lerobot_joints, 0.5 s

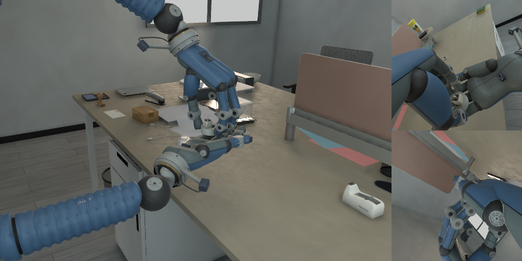R joints 56 -12 134 46 150 34 -113, 834 339 352, 17 53 83, 26 79 -55, 45, tips 92 165 119, 46 229 155, 8 245 163, -30 231 156. L joints 142 -6 -22 90 -116 34 103, 801 356 277, 3 7 -100, -95 30 -1, 46, tips 27 -39 198, 42 -110 200, 11 -111 199, -19 -69 90. Torso joints 179. Camera 968 -557 625, -21 91 -37, 97 23 2
{"right_j1.pos": 56.0, "right_j2.pos": -12.1, "right_j3.pos": 133.7, "right_j4.pos": 45.5, "right_j5.pos": 150.2, "right_j6.pos": 34.0, "right_j7.pos": -112.5, "right_grip.pos": 29, "right_thumb_x.pos": 92.2, "right_thumb_y.pos": 165.4, "right_thumb_z.pos": 118.5, "right_index_x.pos": 46.5, "right_index_y.pos": 228.5, "right_index_z.pos": 154.6, "right_middle_x.pos": 8.1, "right_middle_y.pos": 244.6, "right_middle_z.pos": 162.9, "right_ring_x.pos": -30.4, "right_ring_y.pos": 231.1, "right_ring_z.pos": 155.6, "left_j1.pos": 142.3, "left_j2.pos": -6.1, "left_j3.pos": -21.7, "left_j4.pos": 89.9, "left_j5.pos": -115.7, "left_j6.pos": 33.5, "left_j7.pos": 103.3, "left_grip.pos": 30, "left_thumb_x.pos": 26.8, "left_thumb_y.pos": -38.9, "left_thumb_z.pos": 198.3, "left_index_x.pos": 41.9, "left_index_y.pos": -110.0, "left_index_z.pos": 199.5, "left_middle_x.pos": 11.5, "left_middle_y.pos": -111.3, "left_middle_z.pos": 199.4, "left_ring_x.pos": -18.6, "left_ring_y.pos": -68.5, "left_ring_z.pos": 90.3, "t1.pos": 179.1}

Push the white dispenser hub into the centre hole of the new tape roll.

{"right_j1.pos": 56.0, "right_j2.pos": -12.1, "right_j3.pos": 133.7, "right_j4.pos": 45.5, "right_j5.pos": 150.2, "right_j6.pos": 34.0, "right_j7.pos": -112.5, "right_grip.pos": 30, "right_thumb_x.pos": 91.9, "right_thumb_y.pos": 165.2, "right_thumb_z.pos": 118.9, "right_index_x.pos": 46.4, "right_index_y.pos": 228.6, "right_index_z.pos": 154.5, "right_middle_x.pos": 8.2, "right_middle_y.pos": 244.8, "right_middle_z.pos": 162.7, "right_ring_x.pos": -30.3, "right_ring_y.pos": 231.3, "right_ring_z.pos": 155.4, "left_j1.pos": 141.9, "left_j2.pos": -5.7, "left_j3.pos": -21.2, "left_j4.pos": 90.3, "left_j5.pos": -115.0, "left_j6.pos": 32.6, "left_j7.pos": 102.2, "left_grip.pos": 20, "left_thumb_x.pos": 26.5, "left_thumb_y.pos": -47.3, "left_thumb_z.pos": 196.9, "left_index_x.pos": 41.5, "left_index_y.pos": -107.0, "left_index_z.pos": 198.9, "left_middle_x.pos": 11.4, "left_middle_y.pos": -105.7, "left_middle_z.pos": 197.8, "left_ring_x.pos": -18.5, "left_ring_y.pos": -68.1, "left_ring_z.pos": 90.4, "t1.pos": 179.1}
